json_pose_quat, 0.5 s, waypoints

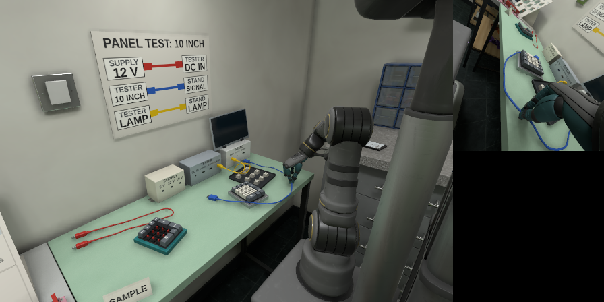R 287 -211 24, 0 0 -100, 70 71 0, 0, tips 13 35 105, 15 42 105, 5 38 52. Base. Camera -71 523 481, 63 -67 -39, -73 -68 -2
{"arm": {"position": [0.287, -0.211, 0.024], "rotation": [0.001, -0.378, -0.926, -0.001], "gripper": 0.000, "thumb": [0.013, 0.035, 0.105], "index": [0.015, 0.042, 0.105], "middle": [0.005, 0.038, 0.052]}, "base": [0.000, 0.000, 0.000]}

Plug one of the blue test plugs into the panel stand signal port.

{"arm": {"position": [0.287, -0.210, 0.014], "rotation": [0.001, -0.378, -0.926, 0.000], "gripper": 0.011, "thumb": [0.013, 0.022, 0.104], "index": [0.012, 0.056, 0.105], "middle": [0.005, 0.036, 0.060]}}
